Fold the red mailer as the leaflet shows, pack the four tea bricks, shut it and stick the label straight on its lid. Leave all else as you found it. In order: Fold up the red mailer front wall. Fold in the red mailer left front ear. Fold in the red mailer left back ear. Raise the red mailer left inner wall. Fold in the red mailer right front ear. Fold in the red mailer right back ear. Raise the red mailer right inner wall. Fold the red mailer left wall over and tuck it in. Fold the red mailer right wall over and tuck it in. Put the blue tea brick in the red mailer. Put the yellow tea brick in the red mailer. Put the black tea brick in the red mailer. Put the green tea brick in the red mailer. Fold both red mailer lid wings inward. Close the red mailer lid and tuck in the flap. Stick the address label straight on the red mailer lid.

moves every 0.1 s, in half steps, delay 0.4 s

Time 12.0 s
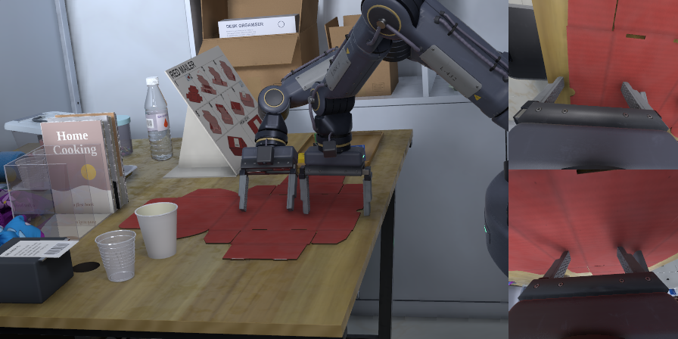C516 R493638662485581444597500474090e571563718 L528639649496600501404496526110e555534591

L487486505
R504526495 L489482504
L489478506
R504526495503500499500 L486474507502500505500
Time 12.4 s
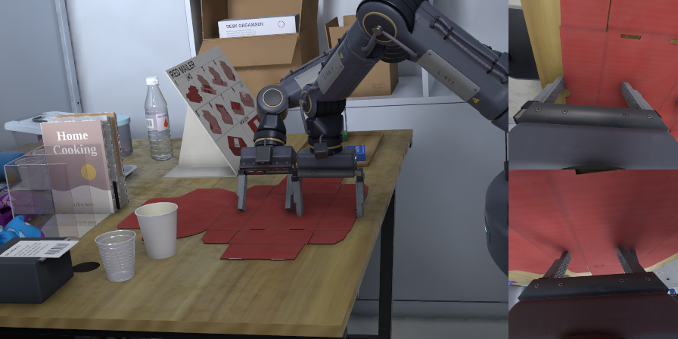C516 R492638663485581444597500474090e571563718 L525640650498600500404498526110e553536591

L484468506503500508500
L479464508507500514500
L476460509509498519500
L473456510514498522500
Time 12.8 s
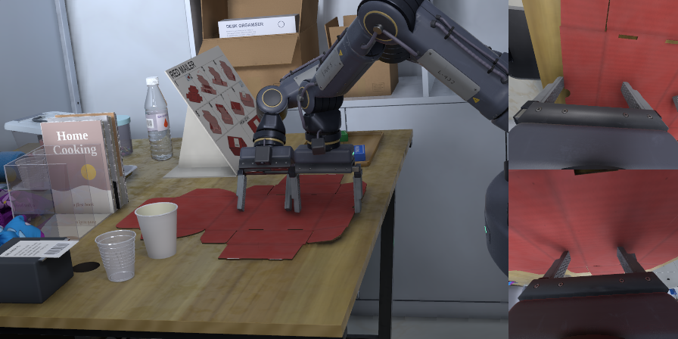C516 R492638663485581444597500474090e571564718 L524638650498600500404498526110e553536591

L478460505517498521500
L477464502523498517500
L470468504526498514500
L465474504528498511500
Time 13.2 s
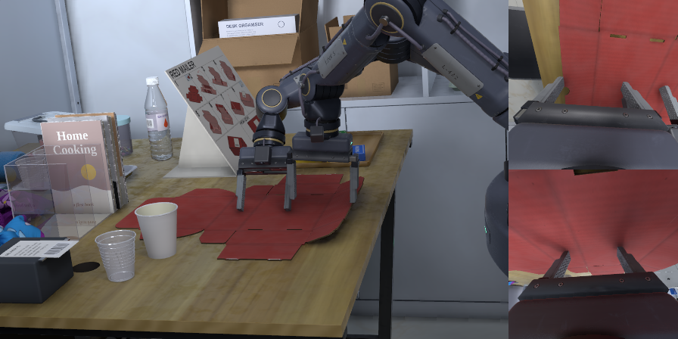C516 R492638663484581444596500474090e571564718 L522632650493600502404493527110e557532589

L464482506527498508500
L463494505522498504500
L463504505520498500500
L463514503519500498500
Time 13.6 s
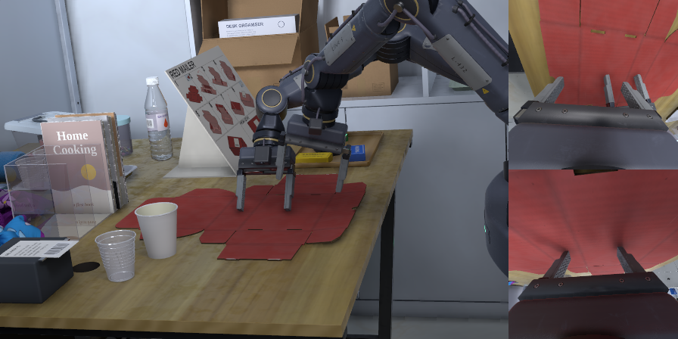C516 R492638663484581444596500474090e571564718 L515623652478596518406474522110e561528582

L466522497520500496500
L469528496517500497500
L471526500514500498500
L482518501
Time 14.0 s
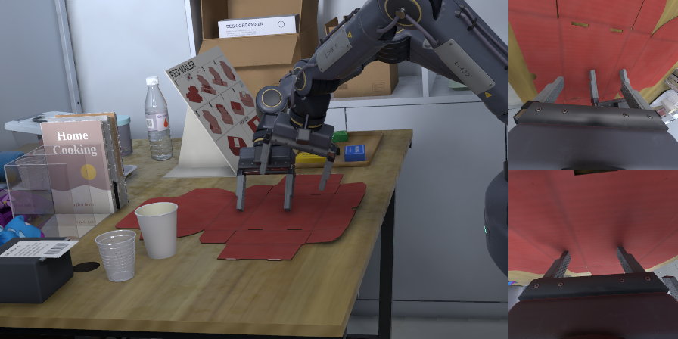C516 R492638663484581444596500474090e571563718 L506621653474590534407468515110e559530576

L499502497501500498490
L525480489492502498500
L549462481484502497470
L569456470478504496500
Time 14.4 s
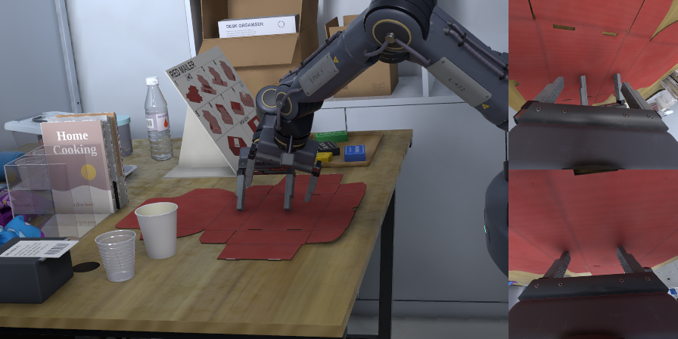C516 R492638663484581444596500474090e571563718 L499626653477586545406468511110e552537571

L580462460473504496460
R509522495 L578466450475502497464
R509518495 L565472440478502499500
L555488429480500500500
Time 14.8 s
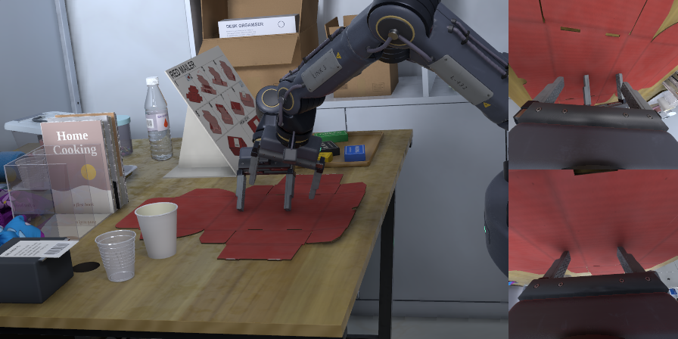C516 R492638663484581444596500474090e571563718 L504623651478589541405471514106e556533571

L548504421482500501500
L542516420483500499500
L539520417483500499500
L539522417482500501500
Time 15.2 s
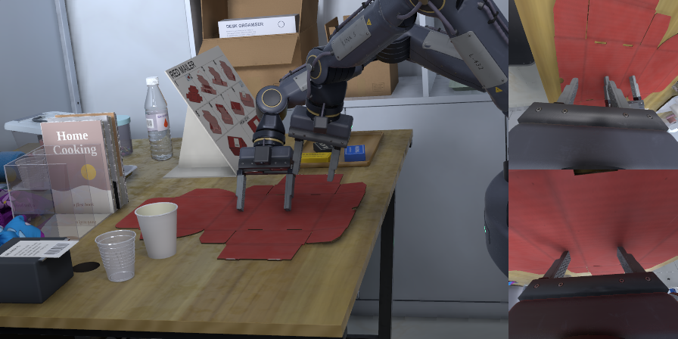C516 R492638663484581444596500474090e571563718 L519616641480595525405475521056e569523568

L535522424484502501500
L521514455
L508504484496500498500
hold
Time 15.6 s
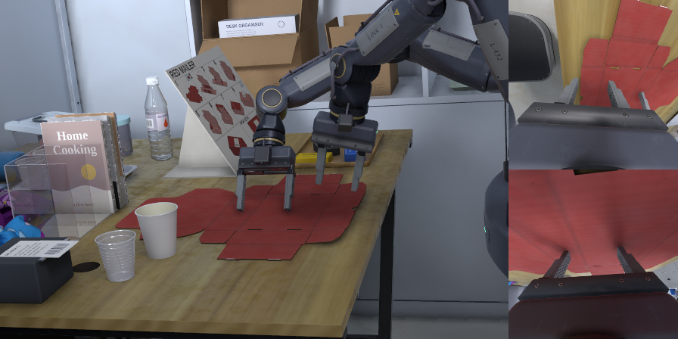C516 R492638663484581444596500474090e571563718 L528618624480597513405478523056e579519563

hold
hold
hold
L498472519499500497540
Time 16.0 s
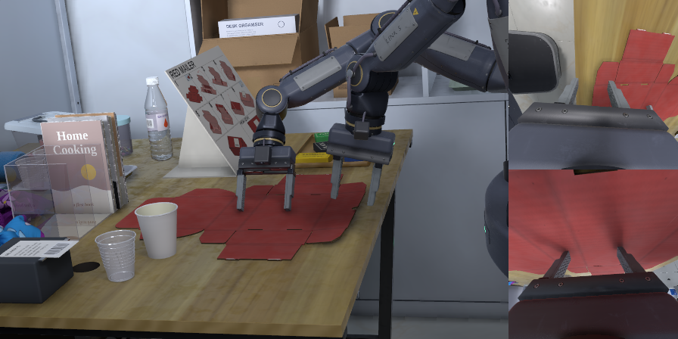C516 R492638663484581444596500474090e571563718 L533621613480598506406479526056e584517560

L494450541498500495540
L489462567497500492540
L485488584498500490540
L482502591498500490540
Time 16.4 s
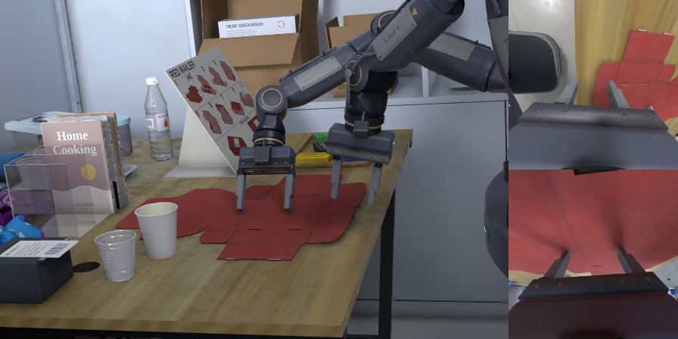C516 R492638663484581444596500474090e571563718 L533621614481598505405480526056e584518561

L481506593497500492536
L483514589497502492500
L485526579499502493500e440540563
L491552553499500493500
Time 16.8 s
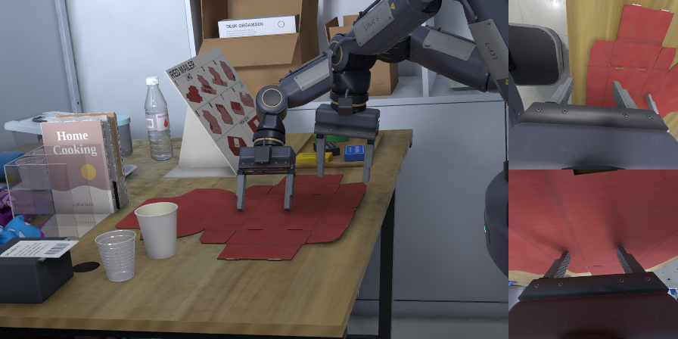C516 R492638663484581444596500474090e571563718 L531614627486599504405485526074e577519567

L497576525499500493500
L500572504
L503554499
L503546499
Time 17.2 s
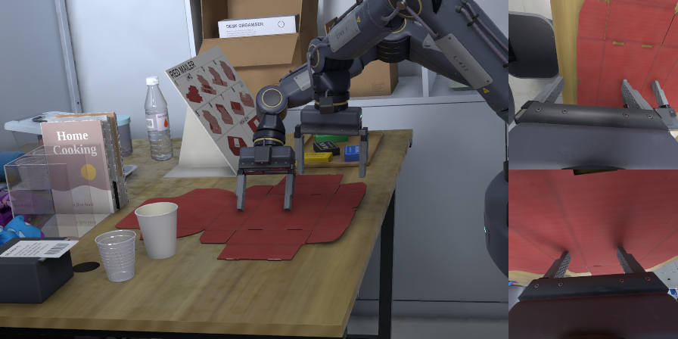C516 R492638663484581444596500474090e571563718 L526619648493600502404493527110e563527581

L501544498
L501526498
L501508498
hold
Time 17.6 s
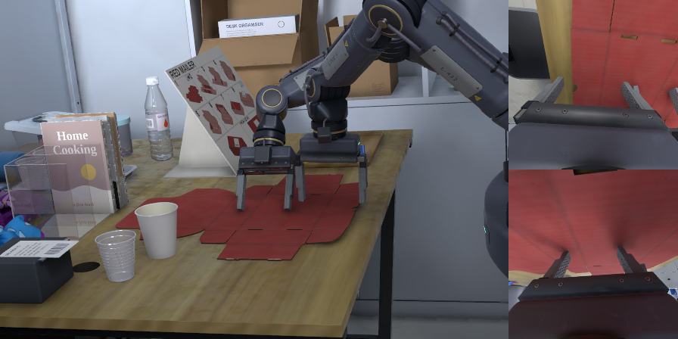C516 R492638663484581444596500474090e571563718 L526634649496600501404496527110e556533587

hold
R499522497 L497502501
R494526499503502499500 L490506502
R491526500 L480506504
L475502506
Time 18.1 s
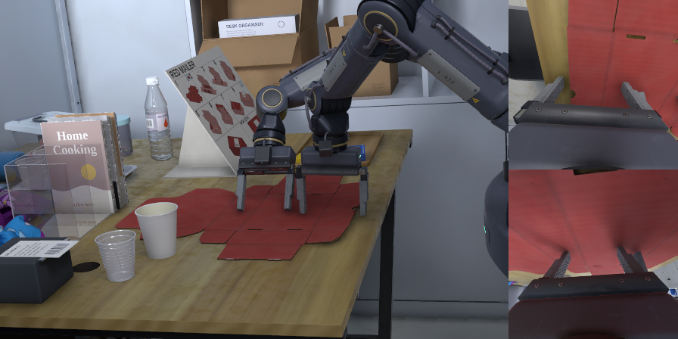C516 R492638663484581444596500474090e571563718 L526639649496600501404496527110e553535589

L478500505
L482500505
L487494505
L489486504
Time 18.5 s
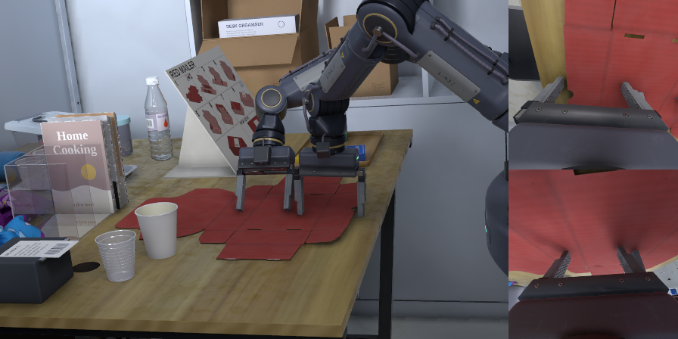C516 R491638663484581444596500473090e570564718 L524639650496600501404496527110e552537590

L489480504
L489480504
L487476505
L484472506504498506500
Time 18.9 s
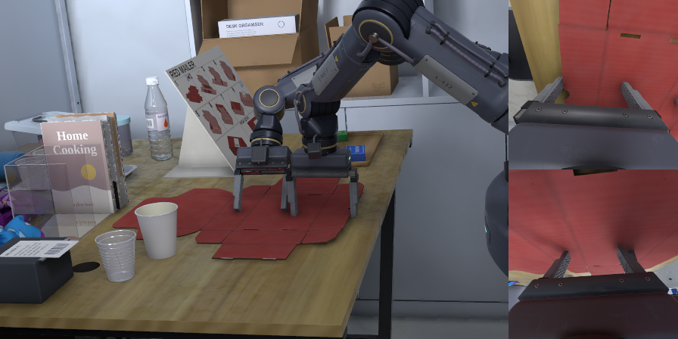C516 R490638663484581444596500473090e570564717 L522640650497600500404497527110e551539590

L481466507505498513500
L479462508507500519500
L476458509514500522500
L472456507520498523500
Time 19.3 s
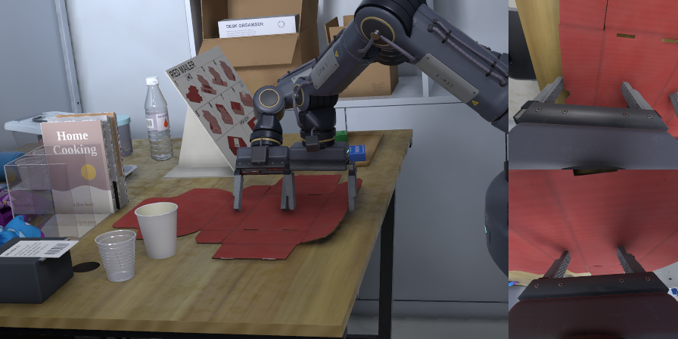C516 R490638663484581444596500473090e570565717 L521636651497600500404497527110e552537590

L468460507525496518500
L466466506526496514500
R506526496503500499500 L463474505528498511500
L460480506527498508500
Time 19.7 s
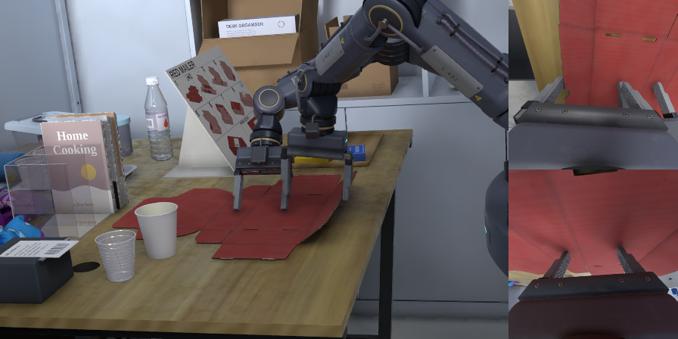C516 R490638663484581444596500473090e570565717 L518628651487599505405487527110e556533587

L458490505524498505500
L458500505522498504500
L459514503520498500500
L462524500519498498500
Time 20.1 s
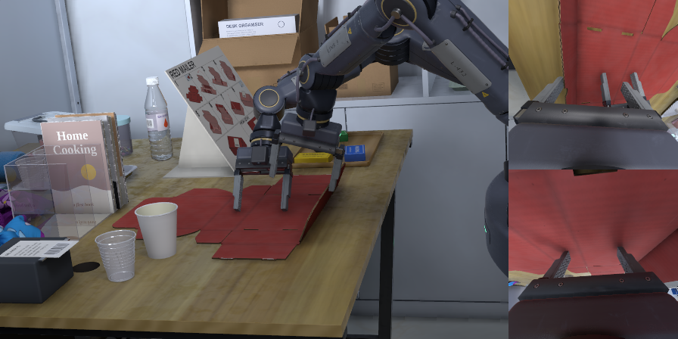C516 R490638663484581444596500473090e570564718 L511622653477595523406472521110e559530579

L461530498517500497500
L466530497513500500500
L478520499508500502500
L497506497501500503490
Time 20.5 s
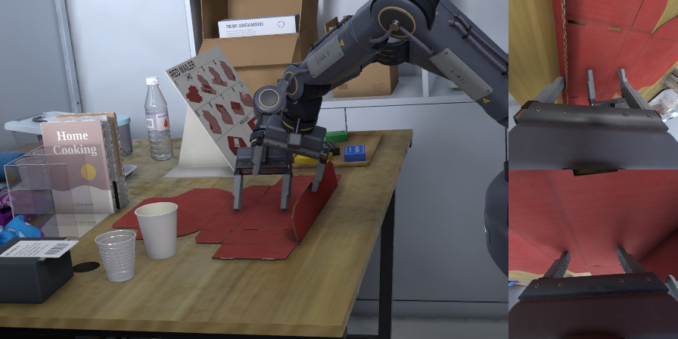C516 R490638663484581444596500473090e570564718 L504621654475590536407468516110e555533574

L519486487492502503500
L543468478484504501470
L567458469477504498500
L580460460473504496460
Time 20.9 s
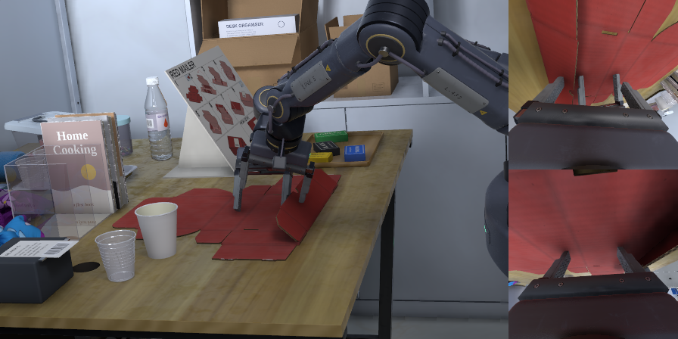C516 R490638663484581444596500473090e570564718 L497626654479586546405470512110e550541570

R506522496 L577464448474502499460
R504518495 L566470438478500501472
L555486429482500501500
L547504423483502499500
